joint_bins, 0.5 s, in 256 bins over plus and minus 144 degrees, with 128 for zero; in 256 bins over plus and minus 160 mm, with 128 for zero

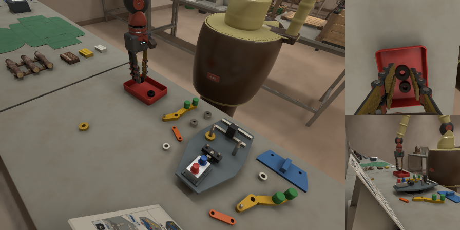R joints 31 17 44 100 1 19 63, 422 -237 72, 0 1 -100, -100 10 0, 31. Torso joints 273. Base. Camera 888 254 504, -60 -39 -70, -61 79 8

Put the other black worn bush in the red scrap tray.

128 128 128 128 128 128 128 39 128 128 128 128
